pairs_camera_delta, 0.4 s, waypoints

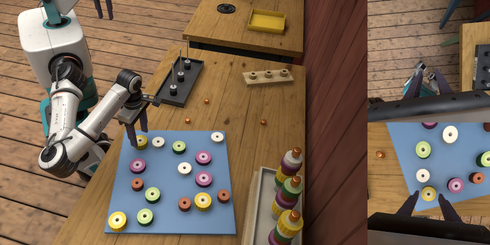R -164 51 1052, 0 68 73, -41 67 -62, 65. L -361 -494 1321, 1 68 74, 97 16 -16, 40. Base. Camera 870, 0 -68 -73

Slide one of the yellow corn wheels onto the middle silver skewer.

R: position x=+0 y=+22 z=+25 rotation rx=+0.1 ry=-0.6 rz=-0.6 | L: position x=-1 y=+0 z=+0 rotation rx=+0.0 ry=-0.1 rz=+0.1 | base forward=+0 left=+0 turn_left=+0.0
